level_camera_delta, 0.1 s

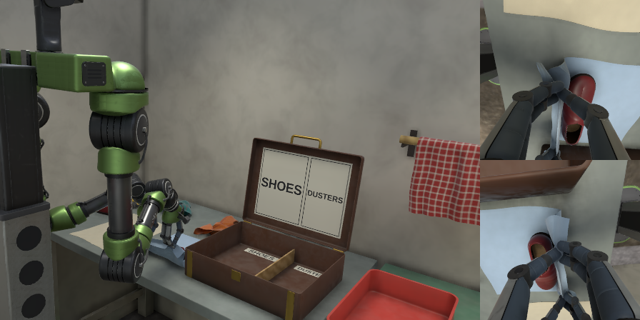R -216 668 1435, 0 100 0, -58 0 -81, 0, tips 0 -7 145, 12 4 146, -12 4 146. L -326 684 1519, 0 100 0, 59 0 81, 0, tips 0 4 146, 12 -3 145, -12 -8 147. Base. Camera 1532, 1 23 97, 100 -5 0

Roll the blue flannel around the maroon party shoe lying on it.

R513500518500500500500t500527483i500479488m500479488 L511501517500500500501t500486493i500507497m500512495 B500500500
